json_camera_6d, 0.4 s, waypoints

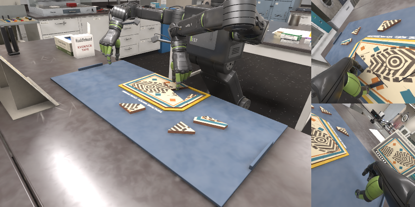R -203 -211 1002, -3 87 49, -37 44 -82, 30, tips 15 15 125, 15 78 125, 6 44 74, -10 40 66, -22 39 60. L 87 -84 900, -6 79 61, -19 -60 77, 26, tips 15 -19 124, 15 -76 126, 6 -46 63, -10 -43 56, -22 -42 51. Base. Camera 399, 2 -87 -49
{"right": {"position": [-0.203, -0.211, 1.002], "rotation": [0.929, 0.202, -0.311, -0.370, 0.443, -0.817], "gripper": 0.030, "thumb": [0.015, 0.015, 0.125], "index": [0.015, 0.078, 0.125], "middle": [0.006, 0.044, 0.074], "ring": [-0.010, 0.040, 0.066], "little": [-0.022, 0.039, 0.060]}, "left": {"position": [0.087, -0.084, 0.900], "rotation": [-0.980, 0.070, -0.184, -0.189, -0.604, 0.774], "gripper": 0.026, "thumb": [0.015, -0.019, 0.124], "index": [0.015, -0.076, 0.126], "middle": [0.006, -0.046, 0.063], "ring": [-0.010, -0.043, 0.056], "little": [-0.022, -0.042, 0.051]}, "base": [0.000, 0.000, 0.000]}

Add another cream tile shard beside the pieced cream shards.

{"right": {"position": [-0.203, -0.211, 1.002], "rotation": [0.923, 0.211, -0.322, -0.384, 0.439, -0.812], "gripper": 0.030, "thumb": [0.015, 0.016, 0.125], "index": [0.015, 0.077, 0.126], "middle": [0.006, 0.044, 0.074], "ring": [-0.010, 0.040, 0.065], "little": [-0.021, 0.039, 0.060]}, "left": {"position": [0.086, -0.084, 0.901], "rotation": [-0.982, 0.063, -0.176, -0.178, -0.607, 0.775], "gripper": 0.024, "thumb": [0.015, -0.018, 0.124], "index": [0.016, -0.076, 0.126], "middle": [0.006, -0.045, 0.063], "ring": [-0.011, -0.043, 0.056], "little": [-0.021, -0.041, 0.051]}, "base": [0.000, 0.000, 0.000]}
